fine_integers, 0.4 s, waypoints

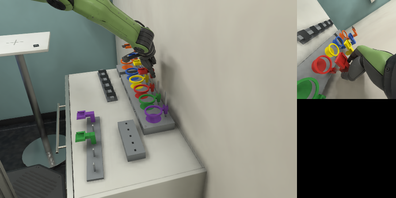R 377 -649 136, 27 -29 -92, 77 63 3, 16, tips 15 25 124, 16 69 125, 7 44 72, -10 41 63. Base. Camera -467 -1031 602, 76 36 -54, 42 -91 0
37697,-64929,13644,11869,24899,-2072,1619,1540,2495,12399,1554,6869,12541,662,4360,7175,-985,4120,6339,0,0,0

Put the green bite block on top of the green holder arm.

37734,-64965,21419,11893,24959,-2026,1591,1550,2509,12401,1580,6814,12535,662,4353,7448,-987,4029,6576,3,0,-3
